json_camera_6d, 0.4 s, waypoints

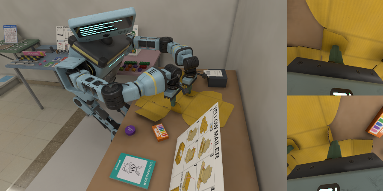R 167 48 964, 12 78 61, -60 55 -58, 0. L 297 -26 1112, 12 78 61, -61 54 -58, 0. Base. Camera 720, -12 -78 -62
{"right": {"position": [0.167, 0.048, 0.964], "rotation": [0.788, 0.302, -0.537, -0.604, 0.549, -0.578], "gripper": 0.000}, "left": {"position": [0.297, -0.026, 1.112], "rotation": [0.782, 0.307, -0.542, -0.612, 0.542, -0.576], "gripper": 0.000}, "base": [0.000, 0.000, 0.000]}

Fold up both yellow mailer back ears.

{"right": {"position": [0.200, 0.038, 1.006], "rotation": [0.789, 0.297, -0.537, -0.601, 0.552, -0.578], "gripper": 0.000}, "left": {"position": [0.298, -0.022, 1.116], "rotation": [0.780, 0.313, -0.542, -0.616, 0.542, -0.573], "gripper": 0.000}, "base": [0.000, 0.000, 0.000]}
